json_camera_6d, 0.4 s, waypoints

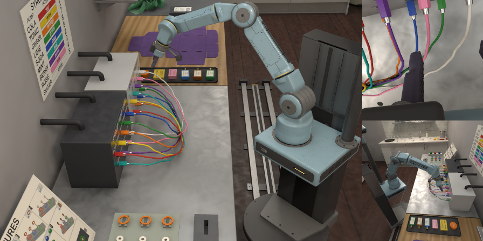R -123 -256 1927, -39 73 56, 6 -59 81, 57. Base. Camera 1128, -3 -81 -58
{"arm": {"position": [-0.123, -0.256, 1.927], "rotation": [-0.920, -0.345, -0.186, 0.058, -0.590, 0.805], "gripper": 0.057}, "base": [0.000, 0.000, 0.000]}

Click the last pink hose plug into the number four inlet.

{"arm": {"position": [-0.047, -0.284, 1.901], "rotation": [-0.921, -0.343, -0.186, 0.057, -0.588, 0.807], "gripper": 0.072}, "base": [0.000, 0.000, 0.000]}
